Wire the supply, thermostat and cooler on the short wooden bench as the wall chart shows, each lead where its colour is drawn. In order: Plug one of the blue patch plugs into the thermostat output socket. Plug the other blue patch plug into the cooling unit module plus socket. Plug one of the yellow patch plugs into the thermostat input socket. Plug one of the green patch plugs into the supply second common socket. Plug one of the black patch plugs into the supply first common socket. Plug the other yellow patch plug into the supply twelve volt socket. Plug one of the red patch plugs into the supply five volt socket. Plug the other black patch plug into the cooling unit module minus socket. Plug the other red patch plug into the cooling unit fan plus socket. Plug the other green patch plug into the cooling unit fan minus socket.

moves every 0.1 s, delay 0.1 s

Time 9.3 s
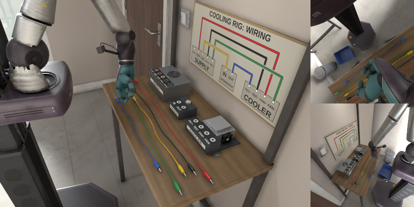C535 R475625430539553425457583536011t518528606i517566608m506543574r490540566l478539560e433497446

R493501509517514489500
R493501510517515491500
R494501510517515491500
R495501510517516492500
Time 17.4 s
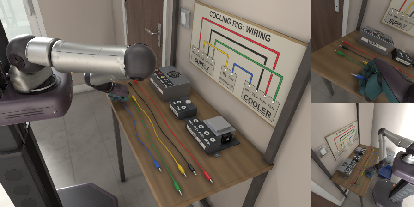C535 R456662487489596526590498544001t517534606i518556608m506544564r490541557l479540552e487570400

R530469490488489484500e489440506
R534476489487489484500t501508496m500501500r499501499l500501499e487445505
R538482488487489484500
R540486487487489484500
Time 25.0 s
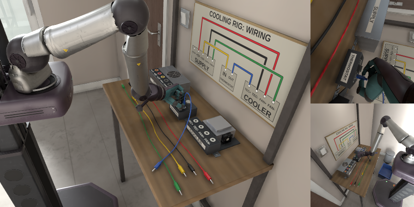C535 R533651460585550481522500598011t517529606i518564608m506544565r490542557l478541551e482542406

Rm500500506r500499506l500499503
Rt500502500m500500504l501499505
Rm500500503r500499505
R498499500m500500502r500500502l501500504
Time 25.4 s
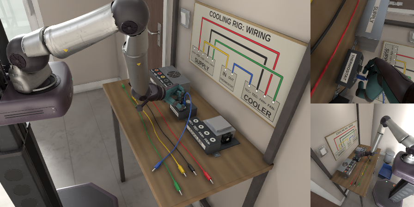C535 R533651460584550481522500598012t517527606i517566608m506543573r490541564l479539557e482542406

R496499500r500500501l500500502
R490497501r500500501
R481494503
R472491505500498500500
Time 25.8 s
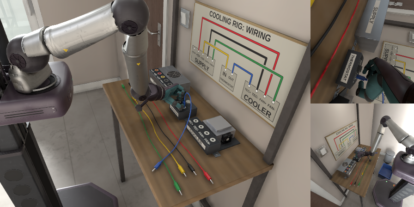C535 R531651460584550481522500598012t517528606i517566608m506543574r490540566l479539560e482541406

R466489506500494500500
R463489503500489501500e494487490
R462488498499483502500e490484480
R463489491499479504500
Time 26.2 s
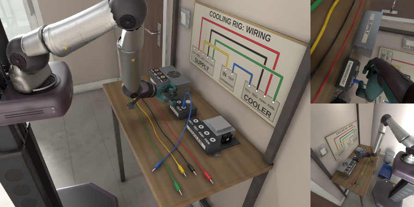C535 R522648463585550486516500599012t517528606i517566608m506543574r490540566l479539560e480538406

R466490483498477505500
R471492475498477506500
R478495467497477507500
R484497462496477509500
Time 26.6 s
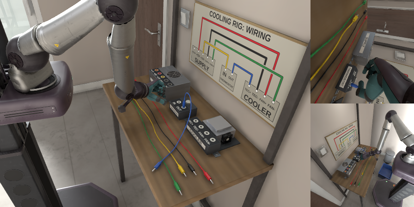C535 R509644458583555509488502599012t517528606i517566608m506543574r490540566l479539560e472530392

R490499458495478510500
R494500457494479511500
R497501456492480512500
R497502457491482514500
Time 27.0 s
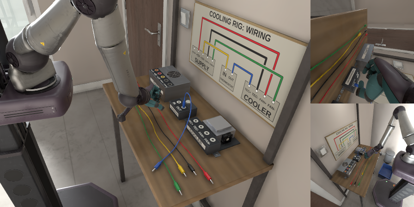C535 R505644448574563524466504594012t517528606i517566608m506543574r490540566l479539560e465525384

R497501458490483515500
R496500459489484516500
R497500459488485517500
R496500459487487518500
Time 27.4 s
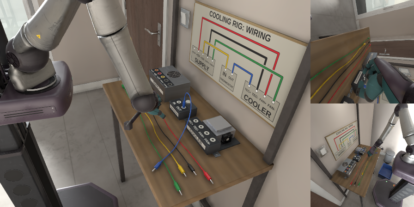C535 R503645433554578531444506583012t517528606i517566608m506543574r490540566l479539560e463518392

R497499460486489518500
R497499460485490518500
R497499461485491518500
R498501462484492518500
